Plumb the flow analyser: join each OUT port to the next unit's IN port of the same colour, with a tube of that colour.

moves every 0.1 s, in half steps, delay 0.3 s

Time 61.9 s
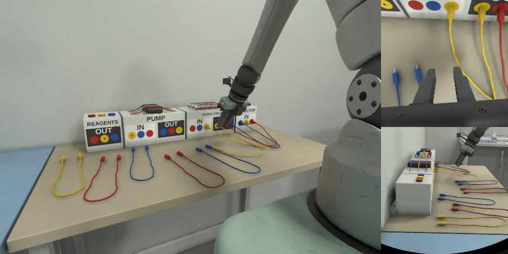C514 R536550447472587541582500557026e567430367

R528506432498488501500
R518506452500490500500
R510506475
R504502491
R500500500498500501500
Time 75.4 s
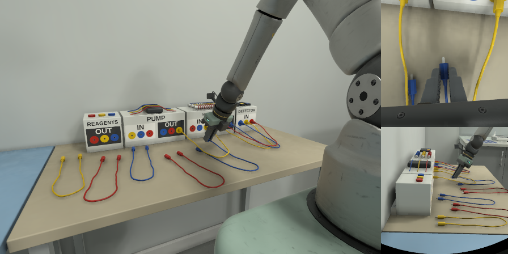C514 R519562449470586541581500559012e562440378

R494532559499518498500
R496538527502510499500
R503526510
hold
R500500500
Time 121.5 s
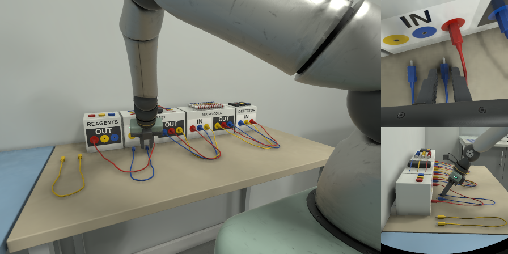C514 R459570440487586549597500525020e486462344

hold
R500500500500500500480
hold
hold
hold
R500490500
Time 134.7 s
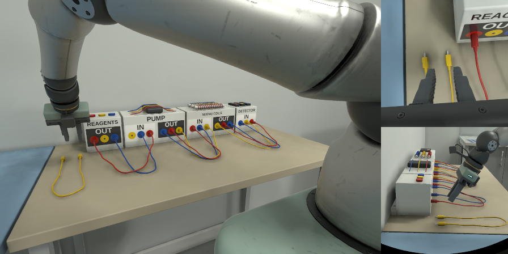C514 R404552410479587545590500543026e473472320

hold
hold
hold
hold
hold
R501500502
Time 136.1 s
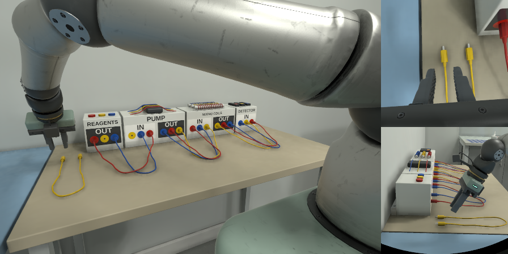C514 R396560407478587544590500545026e471482321

R493526513
R496508505
R499504503
hold
hold
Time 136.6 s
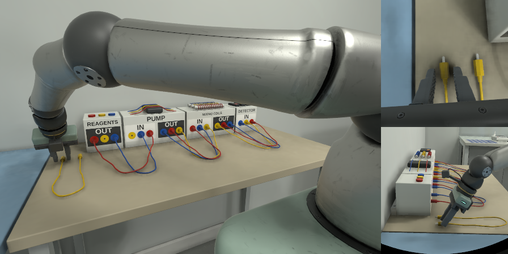C514 R393570413478587544589500545026e470492328

R500500500500500500474
hold
hold
hold
R500496500
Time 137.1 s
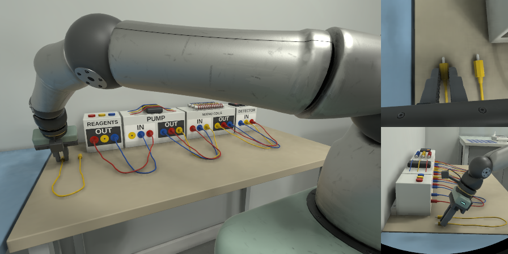C514 R393570413478587544589500545012e470492328

R500480500e499494494
R500458500
R500440500
R504430500
R522438504501502497500
R545452513
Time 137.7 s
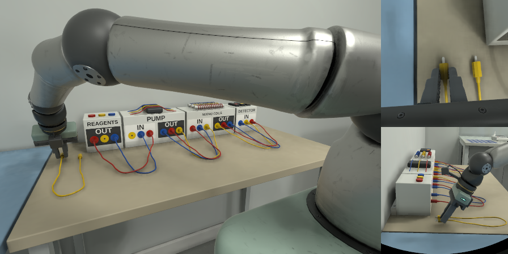C514 R393565413478587544589500545012e470490327

R563472517500502500500
R573488519
R575500520500502500500e515454490
R574506521500504500500
R569518521
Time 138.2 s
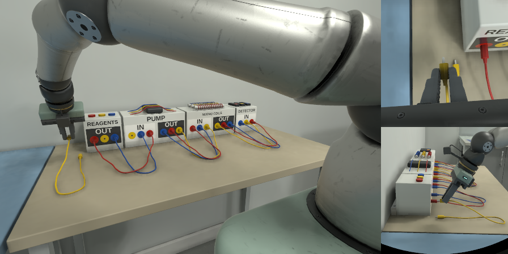C514 R404551416478587545590500544012e474472324

R563532522499502498500
R539536516
R518532509500502500500
R506518504
R501506502
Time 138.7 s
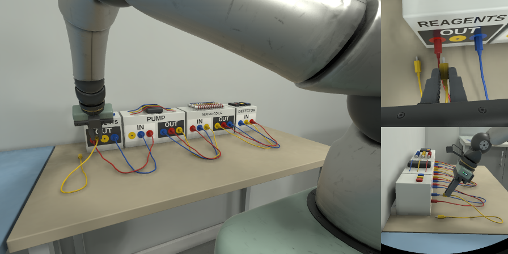C514 R423556422480587545591500542012e477465326

hold
hold
R498500523
R499502546
R495502543
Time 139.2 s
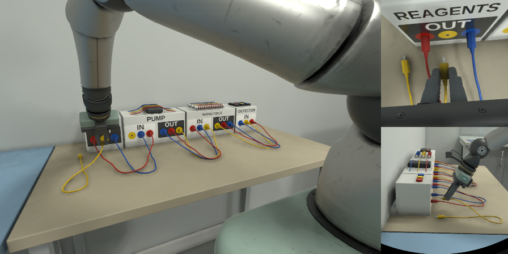C514 R424559422480587546591500541012e477466327

R491500527
R491500518
R494498519
R493496517503500501500
R491496522
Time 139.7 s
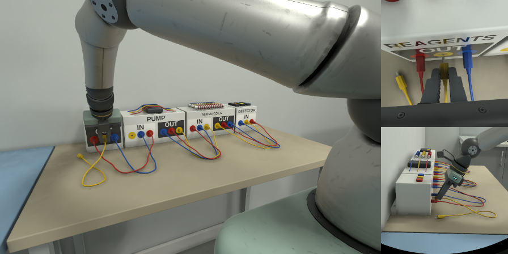C514 R422559432480587545591500541012e477471334

R491494527506500504500
R490494532
R489494535
R488494538510500506500
R490494532
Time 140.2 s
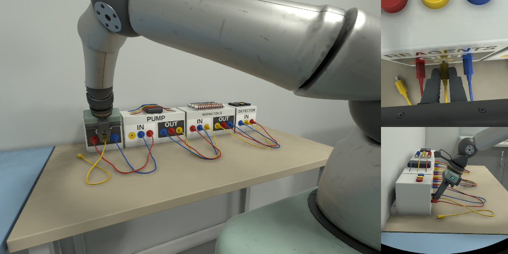C514 R422559433481588544591499541012e477473337

R490494530
R495496521508500503500
R497498511506500504500e495504491
R499498503504500503500e495502489
R500500500503500501500e498498492
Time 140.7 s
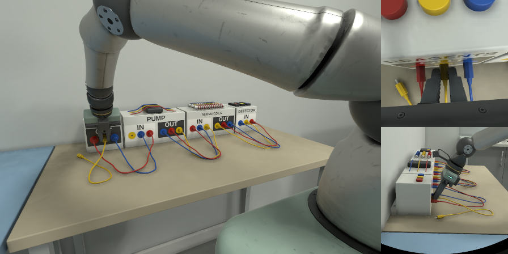C514 R421559434480588544591500541012e477474337

R502500499e498498496
Re499500498
hold
hold
R501500497499500498514
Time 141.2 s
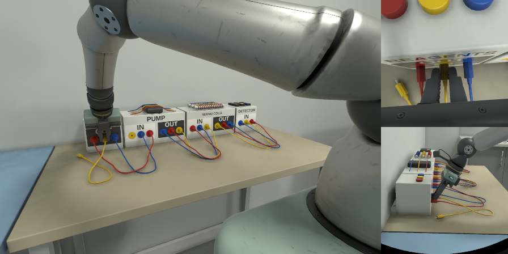C514 R421559434480587545591500541012e476474336

hold
R499500498500500500500
R500500500
R501496497
R505478488
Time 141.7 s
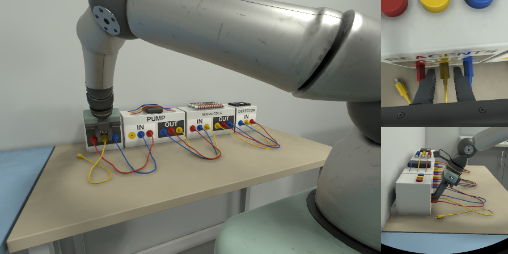C514 R421559433480587545591500541026e476474336

R505460475
R492460446500498500500
R473472420
R460488408500496500500
R455502413500496500500
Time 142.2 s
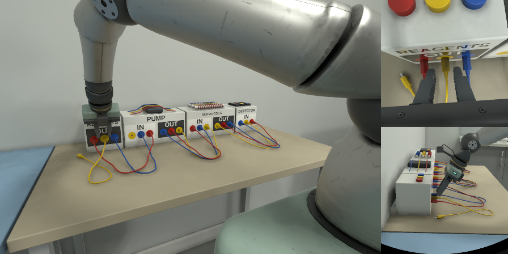C514 R421553427479587545591500542026e477467329

R463506431
R474504453500498500500
R488502477
hold
hold
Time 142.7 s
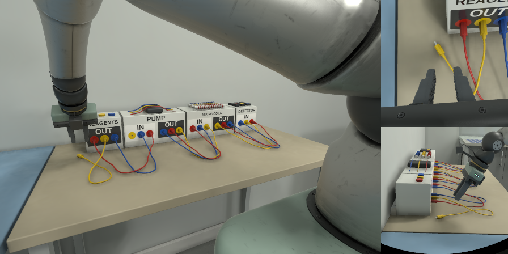C514 R411552406478587545590500544026e476466315

hold
R497510511501488497500
R493522522504476494500
R490528530504470494500
R490530530504468495500
R491530531504466495500
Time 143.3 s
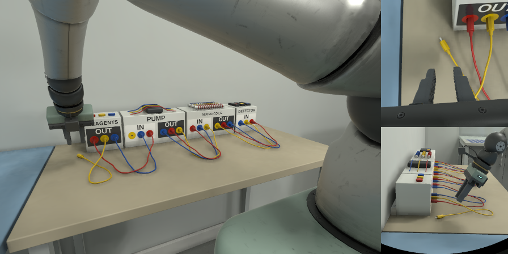C514 R410553407476587544587498550026e476466318

R488532529506466495500e506514551
R487538527504470495500e502524548
R484542526503474496500
R487536522504486498500
R491528513502496499500
